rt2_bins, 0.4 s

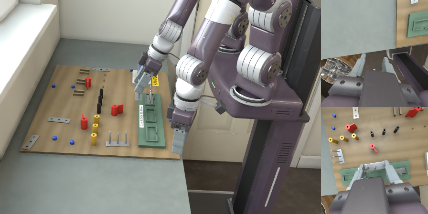R 404 22 138, 40 1 -92, 3 -100 0, 57. L 290 369 152, 0 0 -100, -34 -94 0, 50. Base. Camera 448 1184 759, -9 -85 -52, -99 5 11

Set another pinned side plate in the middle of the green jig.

0 91 140 98 127 128 122 128 128 128 128 128 128 128 119 128 128 128
